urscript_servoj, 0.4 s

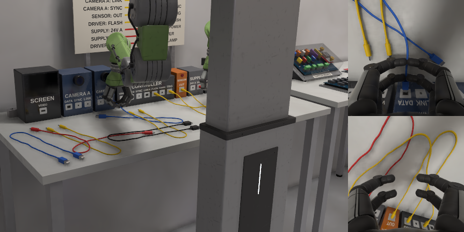R joints 23 -24 81 56 59 -146 -80, 439 -351 74, 0 1 -100, -42 91 0, 40, tips 18 -28 131, 18 28 130, -18 28 131, -18 -28 131. L joints -19 8 51 45 133 128 61, 557 40 31, 4 0 -100, 3 100 0, 0, tips 19 9 131, 18 -6 131, -18 -8 130, -18 8 130. Torso joints 727. Base. Camera -963 904 551, 76 -57 -30, -60 -80 2
servoj([0.4089, -0.4256, 1.4087, 0.9694, 1.0231, -2.5401, -1.3913]) # right
rq_move(173) # right
set_thumb([0.018, -0.028, 0.131]) # right
set_index([0.018, 0.028, 0.130]) # right
set_middle([-0.018, 0.028, 0.131]) # right
set_ring([-0.018, -0.028, 0.131]) # right
servoj([-0.3258, 0.1463, 0.8924, 0.7842, 2.3257, 2.2409, 1.0640]) # left
rq_move(255) # left
set_thumb([0.019, 0.009, 0.131]) # left
set_index([0.018, -0.006, 0.131]) # left
set_middle([-0.018, -0.008, 0.130]) # left
set_ring([-0.018, 0.008, 0.130]) # left
set_torso([0.727])
set_base([0.000, 0.000, 0.0000])

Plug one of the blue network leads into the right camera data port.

rq_move(172) # right
servoj([-0.3216, 0.1654, 0.8767, 0.7775, 2.3356, 2.2298, 1.0723]) # left
set_thumb([0.019, -0.002, 0.123]) # left
set_index([0.018, 0.012, 0.119]) # left
set_middle([-0.018, 0.007, 0.121]) # left
set_ring([-0.018, -0.006, 0.120]) # left
